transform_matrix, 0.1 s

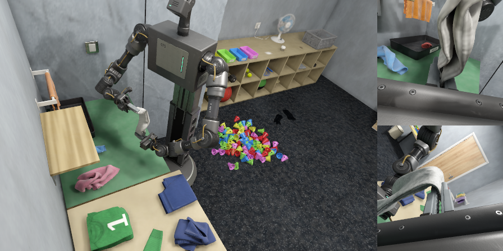R 390 -11 1150, 0 100 0, 29 0 96, 5. L 373 -29 939, 0 -100 0, -100 0 0, 4. Base. Camera 1132 701 2058, -65 -33 -69, -57 81 15
right matrix: -0.957 0.291 0.002 0.390 0.003 0.003 1.000 -0.011 0.291 0.957 -0.004 1.150; gripper: 0.005
left matrix: 0.000 -1.000 0.002 0.373 0.003 -0.002 -1.000 -0.029 1.000 0.000 0.003 0.939; gripper: 0.004
base: 0.000 0.000 0.000

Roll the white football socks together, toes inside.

right matrix: -0.892 0.451 0.002 0.390 0.004 0.003 1.000 -0.011 0.451 0.892 -0.004 1.150; gripper: 0.000
left matrix: 0.000 -1.000 0.000 0.371 0.002 0.000 -1.000 -0.029 1.000 0.000 0.002 0.942; gripper: 0.000
